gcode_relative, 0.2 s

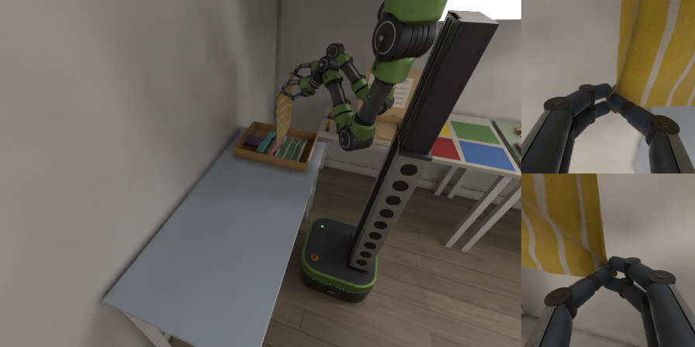R 492 -325 1255, 95 1 -31, 31 0 95, 0, tips 0 -3 145, 12 9 147, -12 0 144. L 487 -76 1255, 95 0 -31, -31 0 -95, 0, tips 0 9 144, 12 -5 146, -12 -3 146. Base. Camera 168 1075 1760, 27 -70 -66, -93 -36 0

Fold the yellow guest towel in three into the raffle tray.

T1 G91 G1 X3.4 Y2.0 Z-0.9
T2 G91 G1 X3.1 Y1.9 Z-1.4
M100 (base) 0.7 0.8 0.0
